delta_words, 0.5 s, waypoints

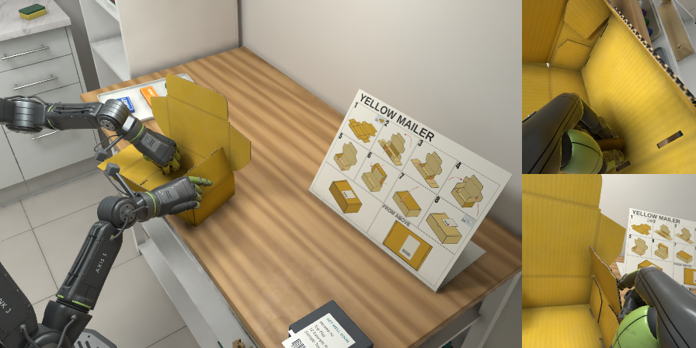R -180 812 881, 17 78 61, 86 -42 29, 69, tips 16 -10 122, 15 105 124, 7 43 74, -10 40 66, -22 39 60. L -267 881 1065, 13 90 41, -87 -10 48, 2, tips 15 -33 126, 21 -48 125, 4 -52 124, -12 -47 121, -27 -49 109. Base. Camera 1761, 0 65 76, 100 0 0

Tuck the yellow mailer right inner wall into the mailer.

R left 1 away 1 tipaway 0 close 1t502501501i500500500m500501501r501500500l501499499 L left 2 down 18 near 1 tipleft 1 close 2t499485496i499507497m500500500r500500500l500500500
